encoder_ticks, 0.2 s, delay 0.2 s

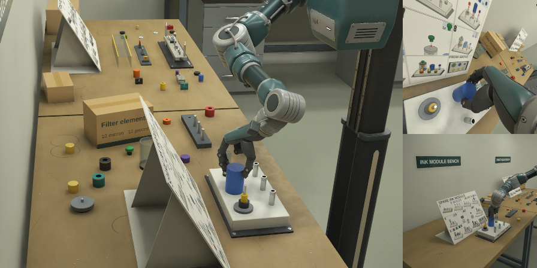R joints 60 -19 -98 72 -139 115 -35, 399 208 98, 0 0 -100, 60 -80 0, 38, tips 16 21 124, 24 74 125, 6 74 125, -10 43 56, -22 42 51. Torso joints 839. Base. Camera 892 1407 803, -28 -86 -43, -95 29 5
2725,1832,933,2871,467,3359,1644,38,16,21,124,24,74,125,6,74,125,-10,43,56,-22,42,51,839,0,0,2048

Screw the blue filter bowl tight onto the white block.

2755,1873,891,2964,439,3300,1539,25,16,21,124,24,75,125,6,75,125,-10,42,56,-21,41,51,839,0,0,2048
